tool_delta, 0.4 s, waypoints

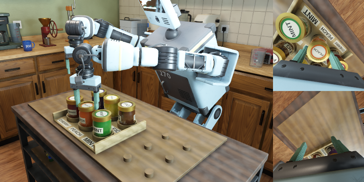R -291 333 1119, 0 100 0, 91 0 41, 83. L -193 393 838, 0 100 0, -96 0 28, 70. Base. Camera 516, 0 37 93, 100 -1 0

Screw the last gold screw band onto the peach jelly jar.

R500499501500500500500 L500500504500499610490 B500500500
